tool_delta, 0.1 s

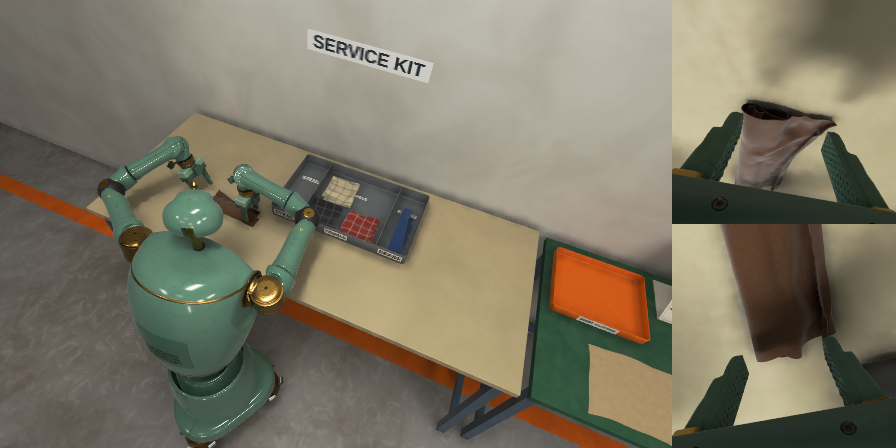R -270 1231 1020, 1 100 0, 41 0 91, 66. L -483 1225 1139, 37 91 -17, 42 0 91, 70. Base. Camera 1287, 5 78 62, 100 -7 0

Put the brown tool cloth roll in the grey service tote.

R503500500 L503500499 B500498500
